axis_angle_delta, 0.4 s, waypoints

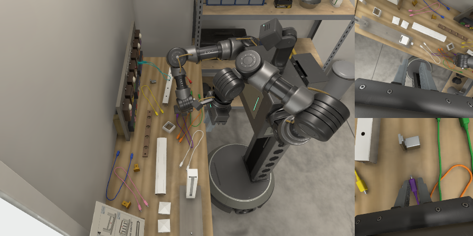R 419 -226 798, -2 -47 -88, -100 2 1, 19. L 413 249 1333, 20 0 -98, 0 -100 0, 26. Base. Camera 605 750 2101, -9 -58 -81, -99 16 0

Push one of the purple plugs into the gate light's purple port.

right position: 0.0 0.0 0.0; rotation: -0.27 -0.93 0.23 0.5; gripper: 0.0
left position: 0.0 0.0 0.0
base: 0.0 0.0 0.0
